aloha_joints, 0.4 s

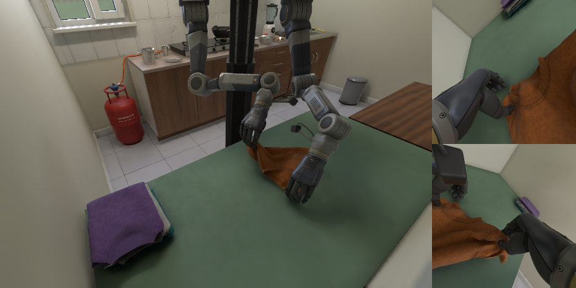R joints -18 36 -55 73 -18 -98 90, 481 59 890, 15 -8 -99, 89 -43 17, 0, tips 15 39 124, 22 51 126, 4 50 125, -13 47 122, -28 49 109. L joints 16 40 -17 46 40 -59 -53, 628 198 818, 0 0 -100, -77 64 0, 46, tips 15 -17 124, 21 -77 126, 4 -77 125, -13 -77 122, -28 -79 109. Torso joints 658. Base. Camera 1085 -16 1354, -79 -9 -61, -10 99 -2
[0.281, 0.692, -0.295, 0.802, 0.692, -1.035, -0.925, 0.47, 0.015, -0.017, 0.124, 0.021, -0.077, 0.126, 0.004, -0.077, 0.125, -0.013, -0.077, 0.122, -0.028, -0.079, 0.109, -0.317, 0.636, -0.956, 1.275, -0.317, -1.707, 1.572, 0.00, 0.015, 0.039, 0.124, 0.022, 0.051, 0.126, 0.004, 0.050, 0.125, -0.013, 0.047, 0.122, -0.028, 0.049, 0.109, 0.658, 0.000, 0.000, 0.000]

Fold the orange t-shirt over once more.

[0.280, 0.692, -0.294, 0.793, 0.696, -1.028, -0.933, 0.42, 0.015, -0.022, 0.124, 0.021, -0.074, 0.125, 0.004, -0.075, 0.125, -0.013, -0.071, 0.122, -0.028, -0.073, 0.109, -0.317, 0.637, -0.956, 1.273, -0.316, -1.706, 1.571, 0.00, 0.018, 0.063, 0.114, 0.020, 0.038, 0.120, 0.004, 0.045, 0.122, -0.013, 0.048, 0.122, -0.028, 0.050, 0.109, 0.658, 0.000, 0.000, 0.000]
